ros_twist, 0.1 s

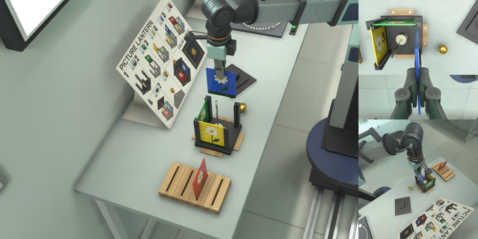R 533 -465 256, 0 0 -100, -100 -4 0, 2. Camera 1430 -112 1186, -56 -33 -76, -39 92 -11

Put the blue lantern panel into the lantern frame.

twist: {linear: {x: 0.002, y: 0.001, z: -0.027}, angular: {x: 0.01, y: -0.01, z: -0.06}}
gripper: {position: 0.000}
